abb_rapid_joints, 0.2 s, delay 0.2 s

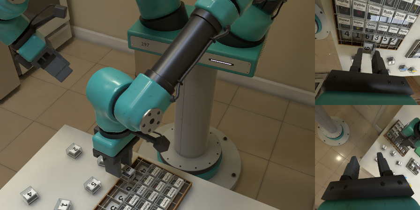R joints -5 39 84 20 69 40, 629 -157 995, -22 60 -77, 70 65 30, 48. L joints -9 59 68 152 -54 -74, 743 41 871, 10 3 -99, 98 -15 10, 27. Camera 1160 309 1488, -68 -29 -67, -39 92 0
T_ROB_R: MoveAbsJ [-4.9,39.5,84.2,19.6,69.3,39.5], vmax, fine, tool0;
T_ROB_R: g_MoveTo 47.7;
T_ROB_L: MoveAbsJ [-9.4,59.3,67.7,152.2,-53.9,-73.6], vmax, fine, tool0;
T_ROB_L: g_MoveTo 26.8;

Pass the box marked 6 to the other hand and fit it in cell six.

T_ROB_L: MoveAbsJ [-9.1,60.1,67.5,152.1,-53.6,-73.3], vmax, fine, tool0;
T_ROB_L: g_MoveTo 0.3;
